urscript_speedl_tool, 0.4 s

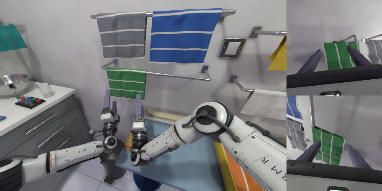R -17 337 471, -2 -35 94, 12 93 35, 95. L -188 347 531, -14 -34 93, -12 -93 -36, 95. Base. Head 0 32. Camera 573, 0 53 85, 100 0 0

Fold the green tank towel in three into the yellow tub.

speedl(in_tool([0.010, 0.012, 0.056, 0.01, 0.01, 0.00]), a=5) # right
rq_move(65) # right
speedl(in_tool([-0.008, -0.023, 0.062, 0.01, -0.02, 0.01]), a=5) # left
rq_move(65) # left
set_base([0.000, 0.000, 0.000])
set_head([0.00, 0.00])
